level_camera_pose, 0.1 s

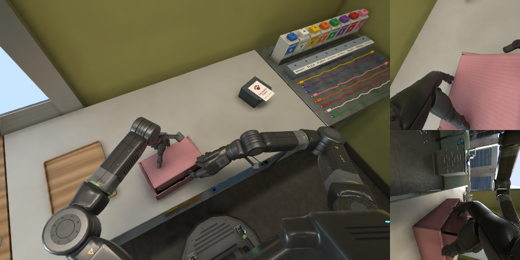R 51 754 278, -59 73 36, -58 -8 -81, 86, tips 15 -4 124, 24 97 126, 6 97 126, -10 40 66, -21 39 60. L -98 766 317, 1 91 -41, -14 -40 -91, 96, tips 14 13 123, 24 -107 124, 6 -106 125, -10 -41 66, -21 -39 60. Base. Camera 859, 3 87 49, 100 -4 0
R513688319441573536442492419086t500500500i500500500m500500500r500500500l500500500 L475691329501591459486460409096t500500500i500500500m500500500r500500500l500500500 B500500500

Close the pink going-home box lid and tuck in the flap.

R514687321440577523450487414085m498498500 L476692329501592461487461409089t504494502i501501500m500501500r500500499
